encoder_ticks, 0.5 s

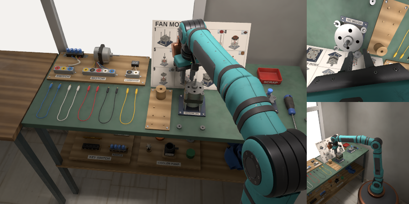R joints -41 5 95 0 80 -8, 546 424 132, 0 0 -100, -75 66 0, 30. Camera -212 151 882, 58 33 -75, 49 -87 -1
1580,2101,3133,2048,2955,1958,30

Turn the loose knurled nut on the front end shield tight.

1579,2102,3132,2047,2957,1128,30
